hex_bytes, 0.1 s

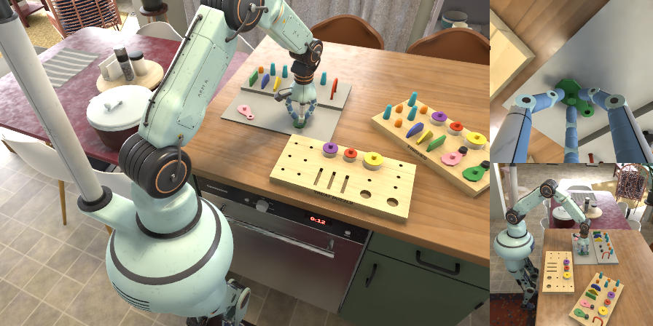R 147 737 895, 0 100 0, 9 0 100, 26, tips 0 -21 147, 18 10 147, -18 10 146. Base. Camera 1690, -4 73 68, 100 6 0

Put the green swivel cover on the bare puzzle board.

800800800800800800E168008147FA7F37F97FA800800800800800800
